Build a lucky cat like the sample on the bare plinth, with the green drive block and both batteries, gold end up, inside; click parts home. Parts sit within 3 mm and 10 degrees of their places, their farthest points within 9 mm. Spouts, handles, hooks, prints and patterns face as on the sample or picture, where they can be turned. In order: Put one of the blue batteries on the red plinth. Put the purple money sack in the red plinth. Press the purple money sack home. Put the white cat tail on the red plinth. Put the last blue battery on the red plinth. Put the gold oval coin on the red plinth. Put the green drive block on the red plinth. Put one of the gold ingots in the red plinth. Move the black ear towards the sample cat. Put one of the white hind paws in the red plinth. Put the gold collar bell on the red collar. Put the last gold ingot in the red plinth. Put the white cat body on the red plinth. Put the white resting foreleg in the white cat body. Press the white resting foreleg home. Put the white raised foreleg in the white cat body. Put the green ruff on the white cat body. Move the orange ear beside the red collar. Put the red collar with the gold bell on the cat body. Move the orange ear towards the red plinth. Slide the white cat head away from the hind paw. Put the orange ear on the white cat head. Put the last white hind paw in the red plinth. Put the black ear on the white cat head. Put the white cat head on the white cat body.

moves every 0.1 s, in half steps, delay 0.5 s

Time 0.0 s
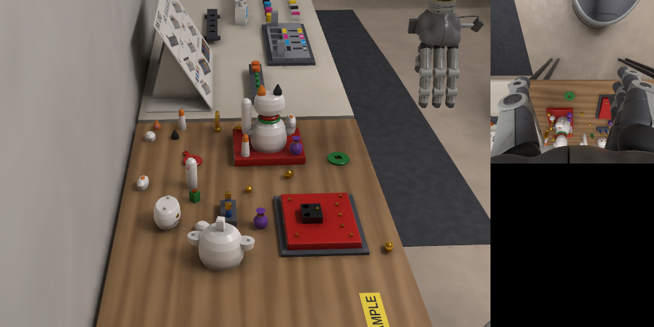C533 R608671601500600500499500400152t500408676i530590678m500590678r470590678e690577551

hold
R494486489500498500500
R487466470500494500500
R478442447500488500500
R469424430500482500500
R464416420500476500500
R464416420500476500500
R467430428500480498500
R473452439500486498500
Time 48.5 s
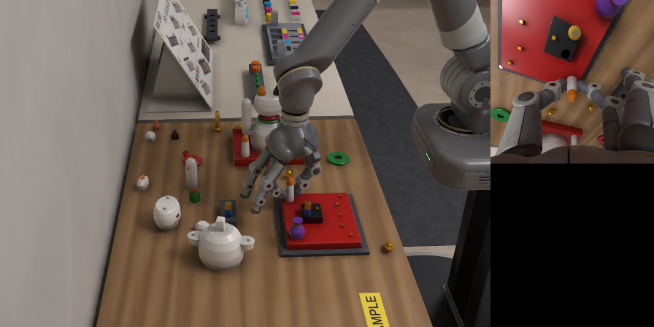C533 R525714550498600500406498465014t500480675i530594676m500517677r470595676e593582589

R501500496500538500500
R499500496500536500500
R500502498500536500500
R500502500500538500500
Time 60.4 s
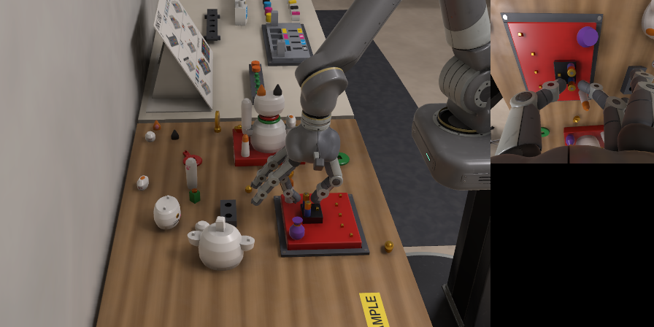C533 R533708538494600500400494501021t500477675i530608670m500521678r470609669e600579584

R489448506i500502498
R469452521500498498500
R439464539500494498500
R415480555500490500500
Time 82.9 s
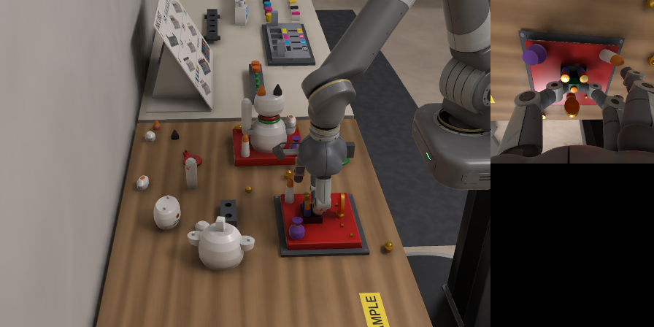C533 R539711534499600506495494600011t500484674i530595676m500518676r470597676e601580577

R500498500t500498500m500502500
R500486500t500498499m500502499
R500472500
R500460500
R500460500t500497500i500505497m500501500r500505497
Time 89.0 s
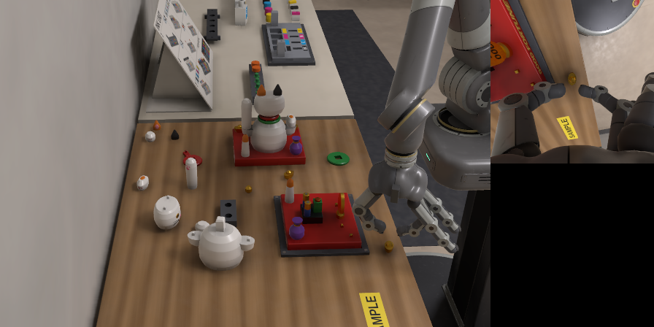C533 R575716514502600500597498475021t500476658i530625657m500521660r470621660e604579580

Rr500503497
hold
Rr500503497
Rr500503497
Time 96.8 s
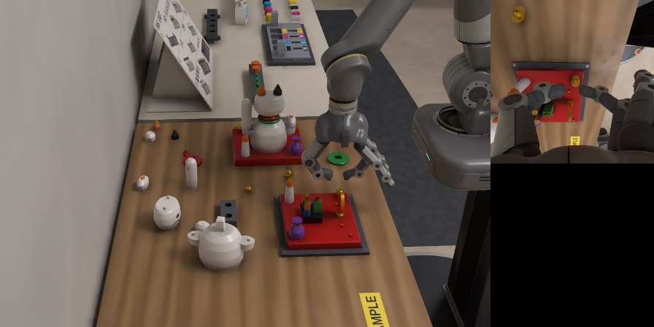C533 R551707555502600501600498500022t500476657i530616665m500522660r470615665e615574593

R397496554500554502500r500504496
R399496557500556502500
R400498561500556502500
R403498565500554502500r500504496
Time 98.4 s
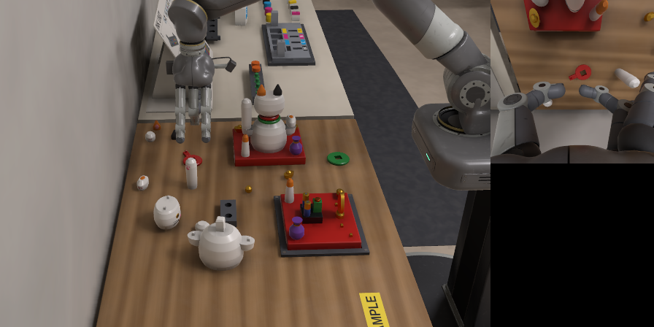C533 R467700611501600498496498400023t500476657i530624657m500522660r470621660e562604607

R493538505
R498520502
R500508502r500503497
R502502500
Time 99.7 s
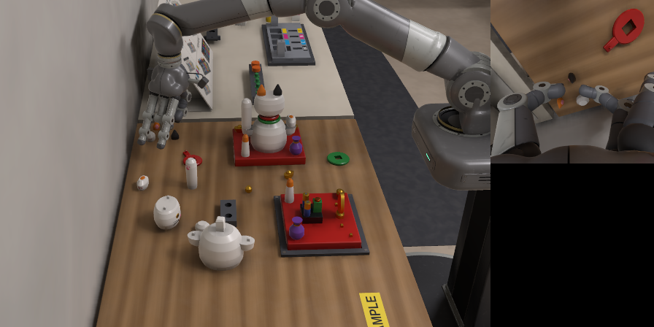C533 R452716629499600499462499407023t500476657i530624657m500522660r470616664e547626614

R500542500
R502530498
R502514498
hold
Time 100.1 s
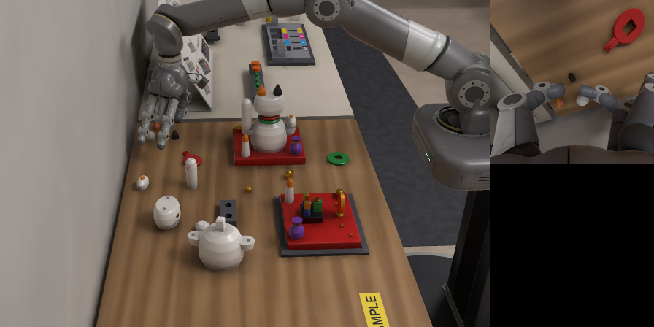C533 R451717629499600499463499407023t500476657i530624657m500522660r470621661e547627614

hold
hold
hold
Rt500505501m500495500
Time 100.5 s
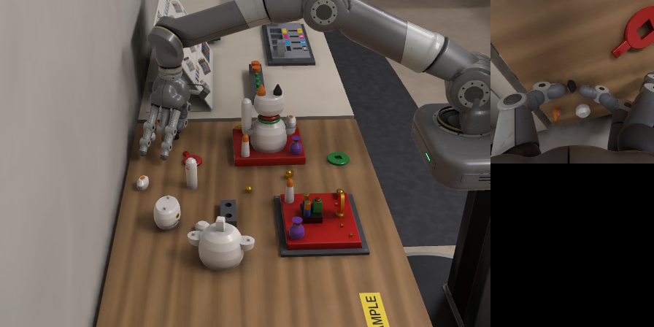C533 R452725629500600498466498406023t500476657i530624657m500522660r470624657e546629615

hold
Rt500505500m500495500
Rt500504500m500495500
Rt500503500m500495500
Rt500503500m500495500
Rt500499499m500499499
Rt500501498i500498502m500497497r500497502
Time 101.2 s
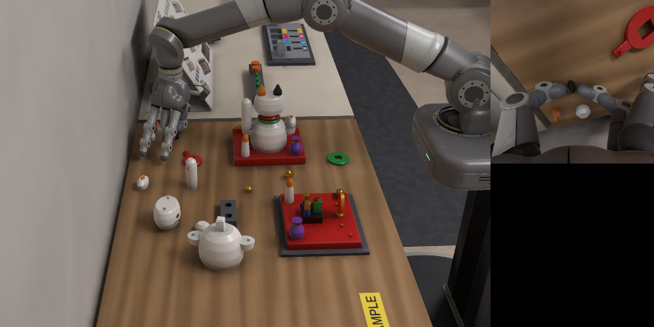C533 R452725629499600498466498406016t500479658i530624657m500518660r470625657e546629615

Rt500502497i500493506m500494496r500493506
Rt500503498m500495498r500493506
R500490500i500492507r500492506
R500474502i500492506r500492506
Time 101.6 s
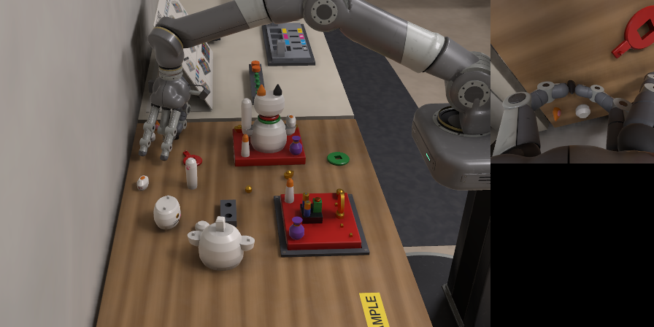C533 R452725629499600498466498406010t500482659i530624657m500515661r470625657e546629615

R513456506500504500500t500504499i500492506m500495498r500492506
R536446513500514500500i500493505r500492505
R562450521500532500500t500504498r500492505
R583464530500554500500t500504498m500494497r500492505
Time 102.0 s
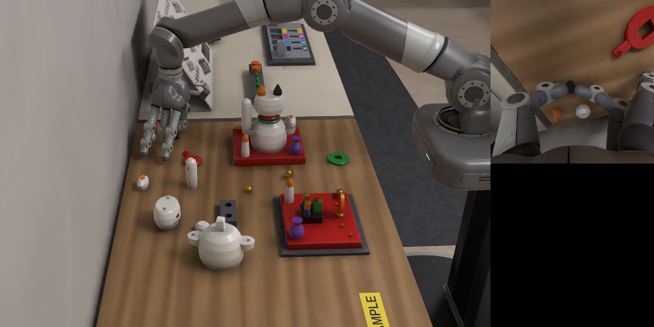C533 R452725629499600498466498406009t500481658i530619662m500514660r470619662e546629615

R598478536500572498500i500501499r500492505
R605488537500580498500r500492504
R608496534500584498500
R612498530500584498500
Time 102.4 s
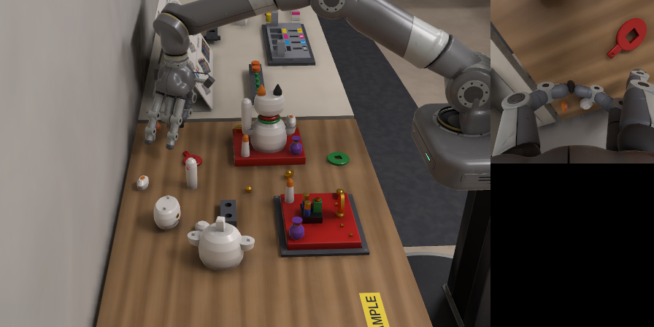C533 R457715631499600498459498409009t500481658i530608671m500514660r470609669e550622615

R613498524500584498500r500496501
R612498516500584498500
R612498508500584498500
R613498501500584498500
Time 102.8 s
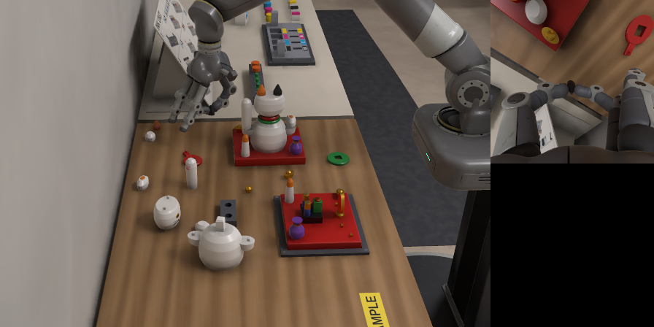C533 R476711638498600499421498438009t500481658i530605672m500514660r470601674e564603613

R612498493500584498500
R611498487500584498500
R610498482500584498500
R608500478500582498500
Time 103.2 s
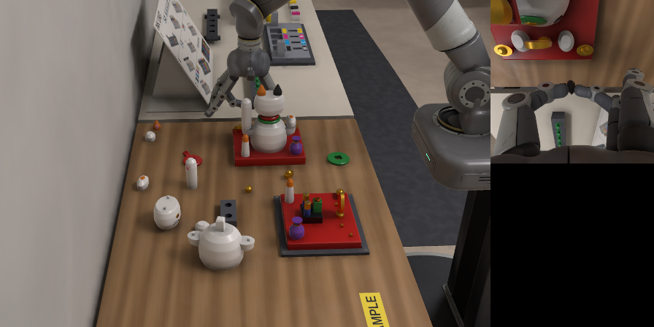C533 R504711643497600500400497507009t500481658i530603673m500514660r470594676e579590609

R604506476500576498500
R601518475500568498500
R588530477500552498500
R558542485500530498500
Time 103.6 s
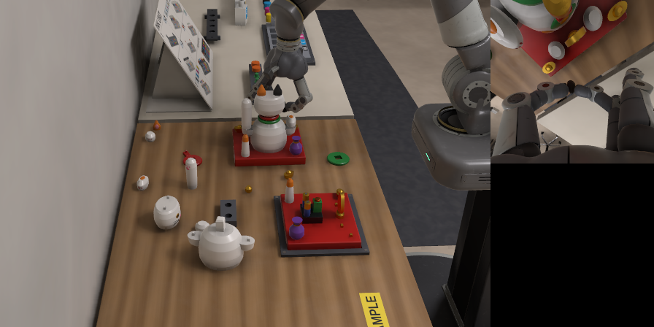C533 R529710642498600502426497567009t500481658i530603673m500514660r470594676e596580603

R529544494500514498500
R512532498
R502516500
R500506500
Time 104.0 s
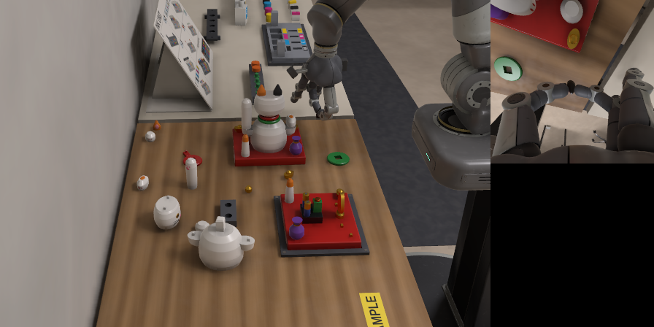C533 R552713636498600502472498596009t500481658i530603673m500514660r470594676e613575601

R500502500
R500500500
hold
hold
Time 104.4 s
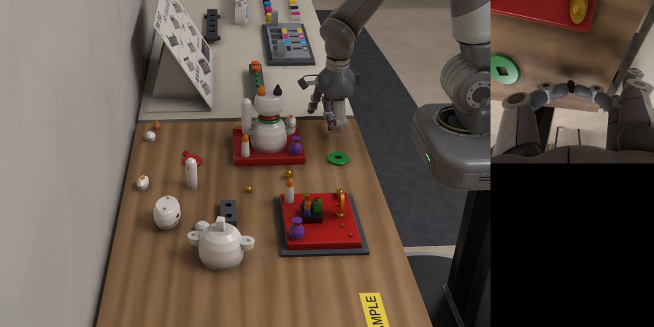C533 R558721635499600502482498598009t500481658i530603673m500514660r470594676e613575601

R500506500500500498500
R500512500
R498514500500500498500
R500512500
R500510500
R500510500
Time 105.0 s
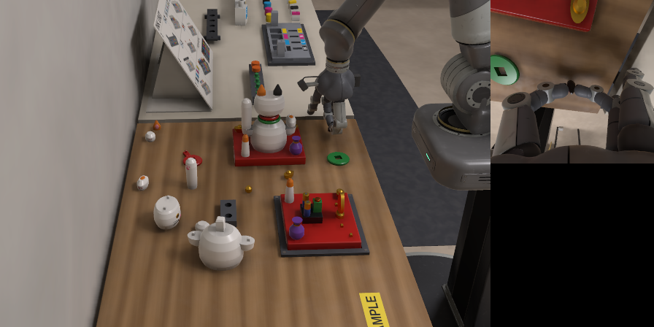C533 R558721635499600502482498598009t500481658i530603673m500514660r470594676e611575601

hold
hold
hold
R500500500500500500500
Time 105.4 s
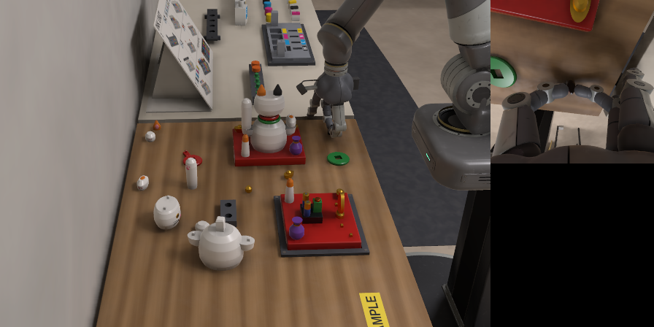C533 R558724635501600502482498598009t500481658i530603673m500514660r470595675e608576601

hold
hold
hold
hold
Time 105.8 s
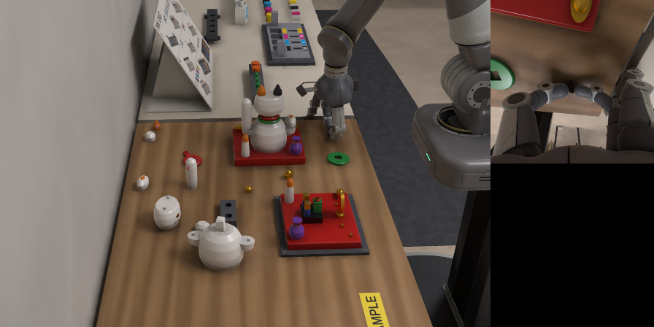C533 R558724635501600504482496598009t500481658i530603673m500514660r470595675e607576600

Rt500503498i500503498m500496498
R500502500496500501500t500501500i500501499m500499500
R500504500494500501500t500499500i500501500m500501500
Rt500497500m500503500
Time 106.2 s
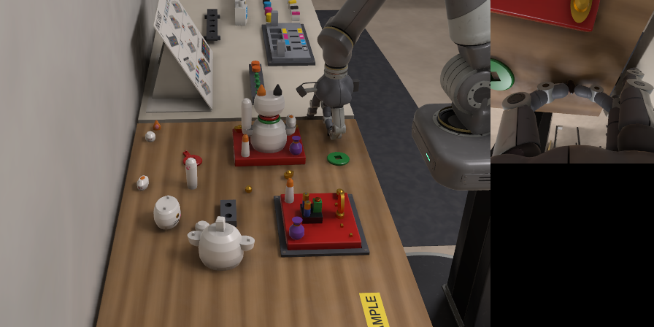C533 R558725635501600505482495598009t500481658i530603673m500514660r470595676e607576600

Rt500496500m500504500
Rt500494500i500504498m500507500r500503499
Rt500497500i500512492r500518491
Ri500511492
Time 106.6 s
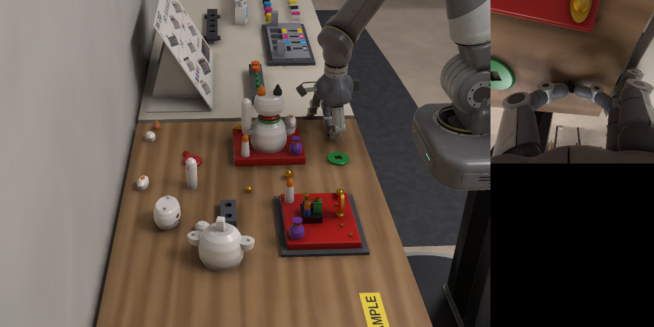C533 R558724635501600504482496598009t500481658i530602674m500514660r470595675e607576600

Ri500515488r500524485
Rr500522483
Ri500511491r500514489
Ri500506495r500507495
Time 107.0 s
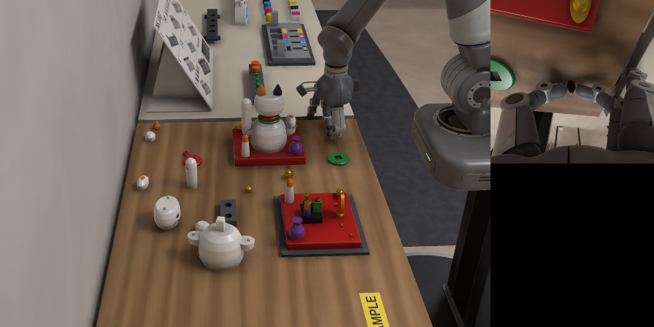C533 R558724634500600504483496598016t500478658i530604673m500518660r470595675e607576600

R500500500
hold
R502494500
R502478500
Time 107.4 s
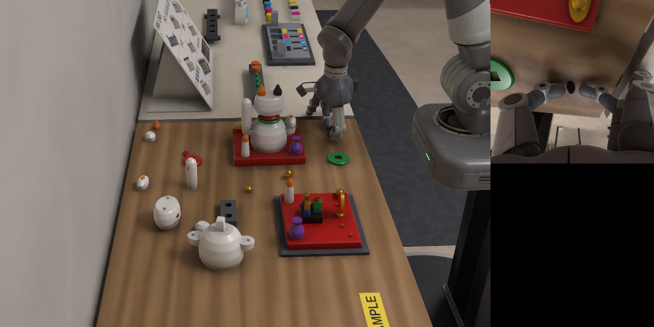C533 R558725635501600503482497598022t500476658i530614666m500521660r470618662e607576601

R500456500500498500500
R496428499500492498500
R491406497500482498500
R483394496500464498500
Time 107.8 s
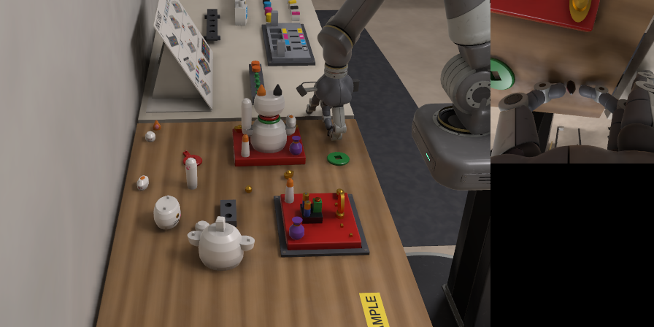C533 R558725635500600502482498598022t500476658i530617664m500522660r470625657e607576601

R471394494502446498500
R456410492501438496500
R444428488501434496500
R433448486501434496500
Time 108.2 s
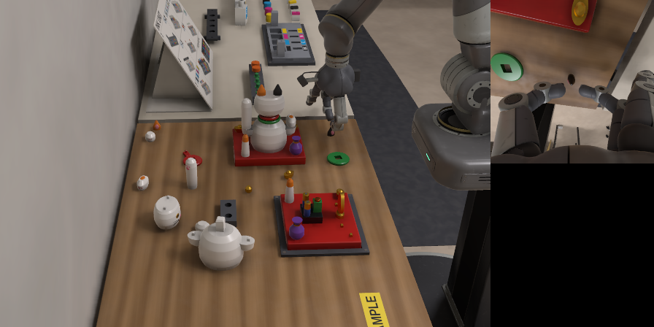C533 R558715634501600502480498598022t500476658i530617664m500522660r470624658e617574601

R421464483501434496500
R406482480502428498500
R395500477502422500500
R392514478504418499500
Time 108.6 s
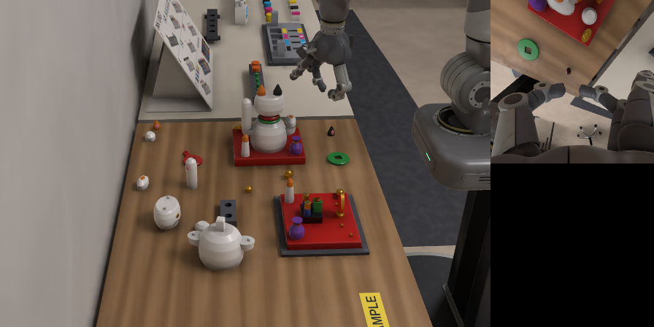C533 R553695633500600503451497587022t500476658i530617664m500522660r470624658e631573602

R388524480504414501500
R387530488502414502500
R388532496502414502500
R388534507503414504500
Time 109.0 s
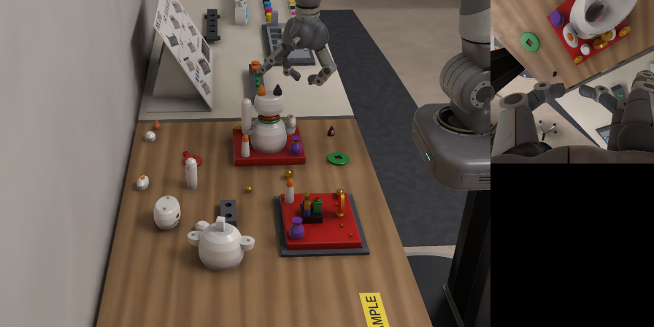C533 R537684630501600505415498552022t500476658i530617664m500522660r470624658e619574599

R387534513503414506500
R388532519503416506500
R388532525501414506500
R389534529501414506500
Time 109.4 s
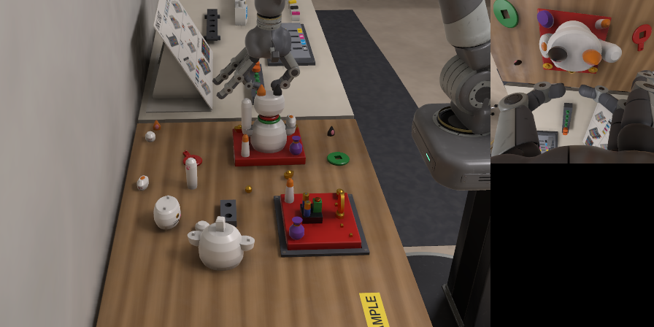C533 R510689626498600507402499482022t500476658i530617664m500522660r470624658e598579596

R392532532501416506500
R398530531501420506500
R406530532499426506500
R418526530499442506500
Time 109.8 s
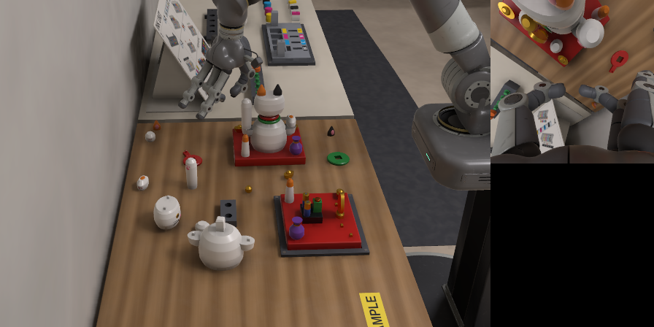C533 R485696628493600505434499425022t500476658i530617664m500522660r470624658e578589600

R431524526499462506500
R436524522501470504500
R444530520501476504500
R452540517500484502500
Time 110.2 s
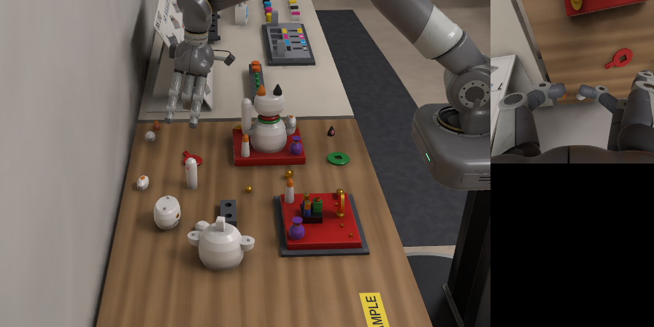C533 R461703634489599499492499400022t500476658i530617664m500522660r470624658e561606612

R468534513500492502500
R484526504
R494512501
R498504500
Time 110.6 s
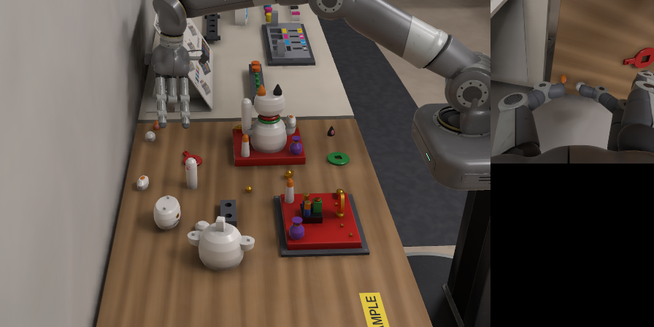C533 R445708639488599495528498404022t500476658i530617664m500522660r470624658e548627620

hold
hold
hold
hold
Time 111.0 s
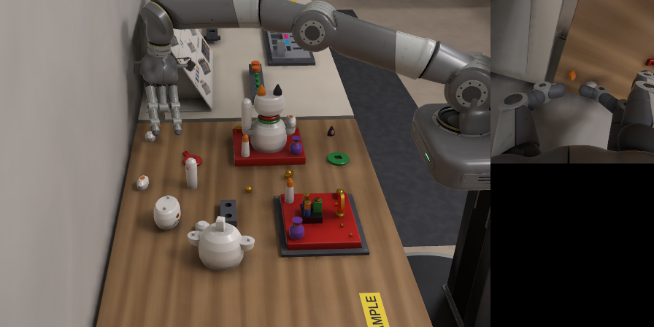C533 R438716642488599493536498407022t500476658i530617664m500522660r470624658e542645622

R500496472t500496500m500504500
R496492446500502500500t500493500m500507500
R490492435
R488500443500502500500
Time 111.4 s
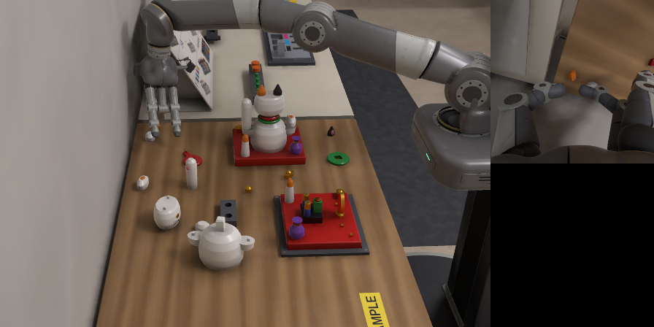C533 R438716642488599493535498406022t500476658i530617664m500522660r470624658e542645622

R489510467
R494516487
R498512498
hold
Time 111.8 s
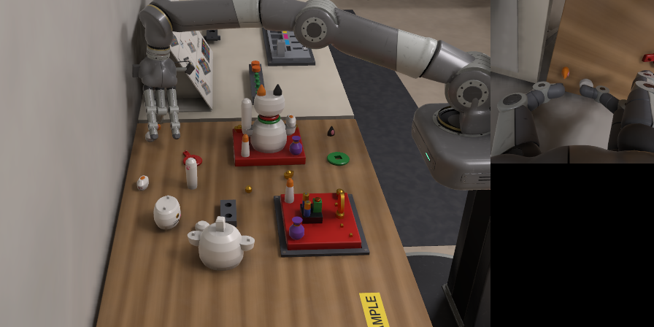C533 R437715636487599493535498406027t500474658i530617664m500524660r470624658e542642619

R500498500
R500500500
hold
hold
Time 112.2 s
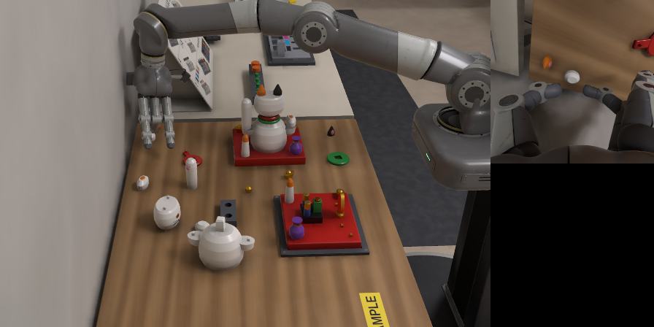C533 R435717628487599494534498406035t500470658i530617664m500528660r470624658e541643615

hold
R500516500
R500532500500498500500
R500532500
